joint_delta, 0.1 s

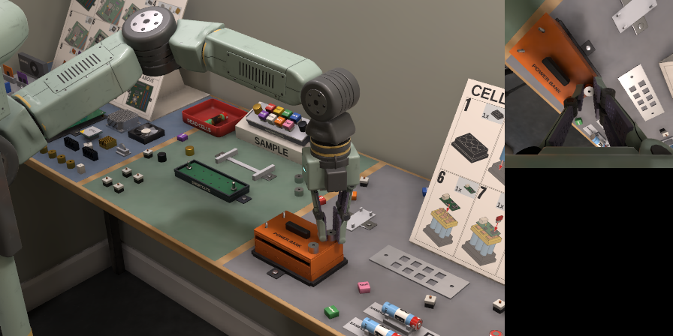R joints 25 109 97 83 70 85 -140, 449 -532 75, 0 0 -100, 56 -83 0, 15. Torso joints 563. Base. Camera -648 -953 856, 78 40 -49, 43 -90 -5

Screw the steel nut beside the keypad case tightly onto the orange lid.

R498479477501524518787492
